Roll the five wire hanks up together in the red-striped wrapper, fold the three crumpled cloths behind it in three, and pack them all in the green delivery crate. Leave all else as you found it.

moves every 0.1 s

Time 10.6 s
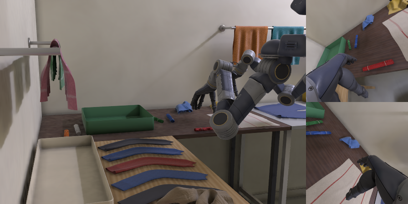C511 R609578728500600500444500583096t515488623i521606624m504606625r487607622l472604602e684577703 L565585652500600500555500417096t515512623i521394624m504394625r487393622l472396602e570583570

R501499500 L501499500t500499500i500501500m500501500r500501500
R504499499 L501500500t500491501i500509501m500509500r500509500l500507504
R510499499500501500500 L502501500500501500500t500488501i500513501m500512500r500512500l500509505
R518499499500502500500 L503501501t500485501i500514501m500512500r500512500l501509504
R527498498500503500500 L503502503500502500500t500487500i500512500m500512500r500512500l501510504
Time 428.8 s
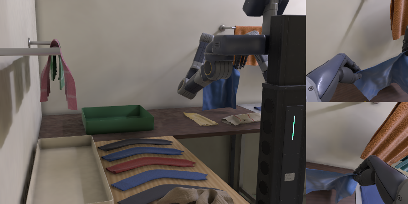C511 R629545774481596519509482598000t515541624i519552626m505543623r487547622l473549609e671566718 L582543762524592530525524406000t515462626i521448626m504449626r488453622l472451610e546565686

R501499497500498500500 L501499498
R501499496501496499500 L501499497
R502499494501492498500 L502499495
R503499492502489498500 L502500493
R504499490503487498500 L503500492
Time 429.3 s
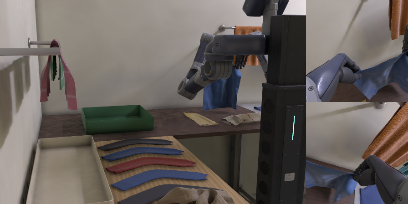C511 R630544772481596519495480598000t515541624i519552626m505543623r487547622l473549609e673568717 L583543760524592530525524406000t515462626i521448626m504449626r488453622l472451610e546566686

R504499488503485497500 L503500491
R504499488503484496500 L504500489
R504499488503483496500 L504501488
R504500488503483497500 L504500487501500500500
R504500488502484497500 L504500487
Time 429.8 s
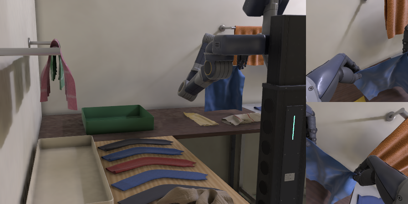C511 R632545765482597519464476590000t515541624i519551626m504543623r487547622l473549609e678571715 L585543754524592531525525406000t515462626i521448626m504449626r488453622l472451610e547568685

R504499488502484497500 L505500487
R504499489503484497500 L505500487
R504500489503484496500 L505500486
R504499488503484496500 L504500487
R504499488503483497500e510500499 L504500487e498501499
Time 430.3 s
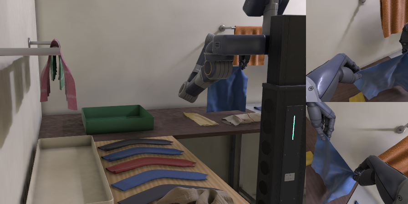C511 R634545760483597518440475576000t515541624i519551626m504543623r487547622l473549609e681572714 L587544748524592531525525406000t515462626i521448626m504449626r488453622l472451610e547570684

R504500488503483497500e515498499 L505500486e498501499
R504499488503484496500e519496499 L505500486
R504499488503484496500e520494499 L505500487
R504499488502484497500e520494499 L504501487
R503500488502484497500e519494498 L504501487500500500500
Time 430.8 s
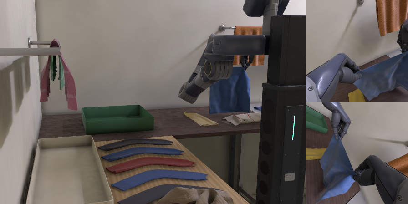C511 R636545754484597518416476550000t515541624i519551626m504543623r487547622l473549609e691570714 L590544741524592531525525406000t515462626i521448626m504449626r488453622l472451610e547570684

R503500488503484497500e518493498 L504500487501500500500
R504499488503483497500e518492498 L504500487
R504499488503483497500e517491498 L504500489
R504499489502484497500e516490498 L503500490
R503500490502486497500e516490498 L502500492
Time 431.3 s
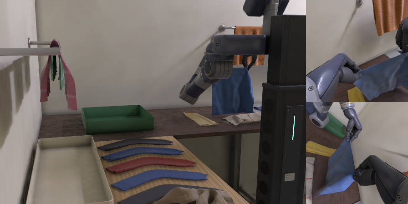C511 R638545748484597519404480521000t515541624i519551626m504543623r487547622l473549609e701566712 L593545735524592532525526407000t515462626i521448626m504449626r488453622l472451610e548571683

R503500491502488497500e515490498 L502500493
R502499493502492498500e511492499 L501499495
R501499495501495499500e507494499 L501499496
Re503496500
R500499499500499500500
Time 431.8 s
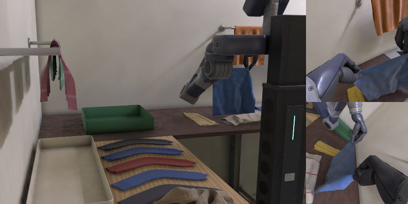C511 R639545746485597519402483509000t515541624i519551626m504543623r487547622l473549609e707562712 L594545734523592532524526407000t515462626i521448626m504449626r488453622l472451610e549571684

hold
hold
hold
hold
L498500498
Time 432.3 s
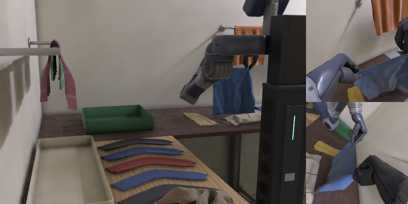C511 R639545746484597519402482509000t515541624i519551626m504543623r487547622l473549609e707562712 L593545734523592532524526407000t515462626i521448626m504449626r488453622l472451610e549571684

hold
hold
L499499499
hold
hold
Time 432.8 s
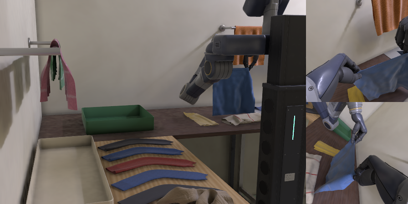C511 R639545746484597519402482509000t515541624i519551626m504543623r487547622l473549609e707562712 L593545734524592532524526407000t515462626i521448626m504449626r488453622l472451610e549571683

hold
hold
hold
hold
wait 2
R500500500 L499500500
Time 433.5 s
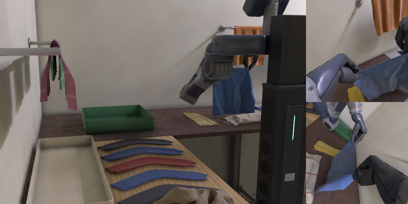C511 R639545746484597519402482509000t515541624i519551626m504543623r487547622l473549609e707562712 L593545734523592532524526407000t515462626i521448626m504449626r488453622l472451610e549571683

R499502501 L498501501
R498503504499499500500 L497503504499500500500
R497504506498499500500 L497505506498500499500
R497505509498500500500 L496506509498500499500
R496506511498500500500 L495506510498500499500
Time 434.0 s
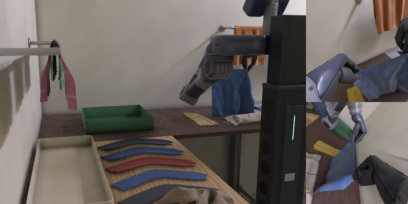C511 R638547748484597517402483509000t515541624i519551626m504543623r487547622l473549609e705563712 L592547736524592530525524406000t515462626i521448626m504449626r488453622l472451610e548573683

R495505511498499500500 L494505511497500500500
R495504511498499500500 L494504512497500500500
R495503512498500500500 L494503512498500499500
R495502513498500500500 L494502512498500499500
R494502512 L493502512498500499500
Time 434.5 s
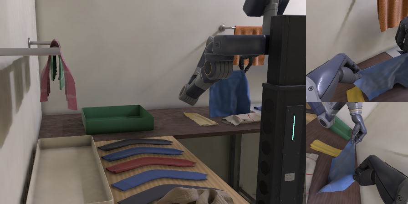C511 R635549756484598512402483509000t515541624i519551626m504543623r487547622l473549609e702561714 L589549744525594525525518405000t515462626i521448626m504449626r488453622l472451610e548572683

R494503512498499501500 L493503512497500499500
R495504512498499501500 L494504512497500499500
R495504512498500500500 L494504512498500500500
R495505511498500500500 L494505512498500500500
R495505511498499500500 L494505511498500499500
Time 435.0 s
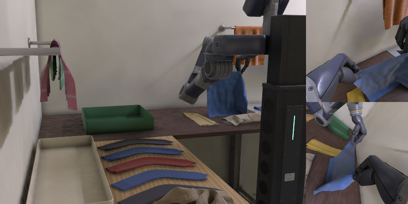C511 R632552763483598508402483509000t515541624i519551626m504543623r487547622l473549609e699560717 L586552751527594520525513404000t515462626i521448626m504449626r488453622l472451610e548571683

R495506511498499500500 L494506511497500499500
R495506511498500501500 L494506511497499499500
R495506511498500501500 L494506511498499499500
R496505511498500500500 L495505511498500500500
R496504510 L495505510498500500500
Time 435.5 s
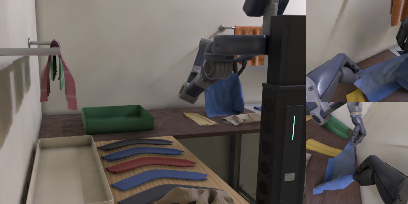C511 R630555769483598504402482509000t515541624i519551626m504543623r487547622l473549609e695558719 L584555757528595515526508404000t515462626i521448626m504449626r488453622l472451610e548570684

R496504508499499500500 L496504507498500499500
R497503505 L497503504
R498501502 L498501503
R500500500500500500500 L498500501500500500500
hold
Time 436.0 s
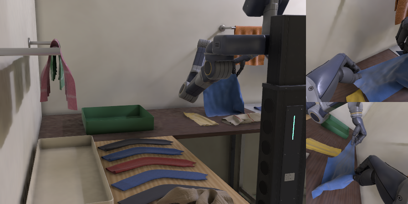C511 R628557773483598502402483509000t515541624i519551626m504543623r487547622l473549609e693557720 L582557761529595513525505403000t515462626i521448626m504449626r488453622l472451610e548570684

R500499499
hold
hold
hold
hold
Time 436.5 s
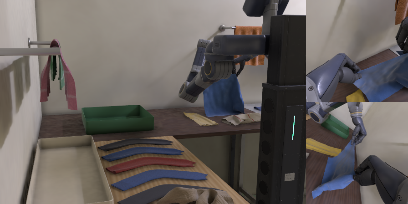C511 R628557773483598502402483509000t515541624i519551626m504543623r487547622l473549609e693557720 L582557761529595513526505403000t515462626i521448626m504449626r488453622l472451610e548570684

hold
hold
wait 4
R500501500 L500501500
R500503502e502499499 L500504502
R500507505501500500500 L499507505501500501500
